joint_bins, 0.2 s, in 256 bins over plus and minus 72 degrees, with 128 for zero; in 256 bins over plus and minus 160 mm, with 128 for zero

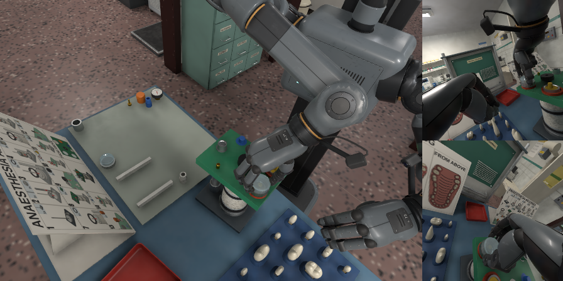R joints 118 39 -92 107 89 -94 126, 539 31 242, -1 1 -100, 78 -62 -1, 34, tips 17 21 123, 26 71 124, 6 72 124, -13 42 57. L joints 11 43 7 135 66 -68 22, 529 178 235, 23 -53 -82, -84 32 -44, 0, tips 15 -38 123, 24 -49 124, 6 -50 124, -13 -51 121. Torso joints 611. Base. Camera 849 101 723, -53 -35 -77, -62 78 7

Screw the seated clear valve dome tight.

134 117 122 112 147 119 151 88 127 122 129 128 132 129 128 132 129 128 128 128 128 128 128 128 128 128 128 0 128 128 128 128 128 128 128 128 128 128 128 128 128 128 128 128
